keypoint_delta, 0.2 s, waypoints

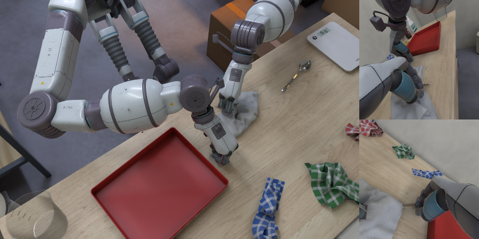R 123 914 409, -2 100 2, 61 3 -79, 0, tips 19 47 153, 30 65 155, 6 61 150. L 158 916 591, -1 100 -4, 25 5 97, 0, tips 21 -44 153, 29 -63 152, 7 -65 151. Base. Camera 1790, 0 87 50, 100 0 0

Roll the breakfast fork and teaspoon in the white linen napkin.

R501501502500500501500500501t503531486i499487495m502485490 L500504493501500507497499493t500500500i500493502m499493503 B500500500
